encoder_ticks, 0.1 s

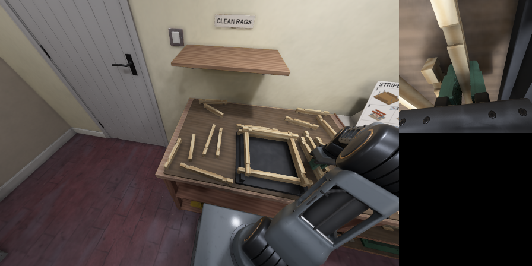R joints 38 24 102 0 54 -44, 415 -281 848, 0 0 -100, -9 100 0, 16. Torso joints 372. Base. Camera 18 182 1398, 66 13 -74, 20 -98 0
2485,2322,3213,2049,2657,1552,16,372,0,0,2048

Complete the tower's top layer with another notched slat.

2484,2280,3183,2049,2729,1501,1,372,0,0,2048
